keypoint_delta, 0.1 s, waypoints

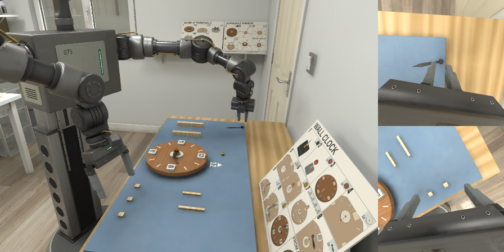R -206 446 609, 29 95 -15, -47 0 -88, 110. L 279 498 1226, 12 94 32, 94 0 -35, 25. Camera 566, 0 40 92, 100 0 0

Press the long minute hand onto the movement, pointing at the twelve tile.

R500500500 L499499499501500500501500500
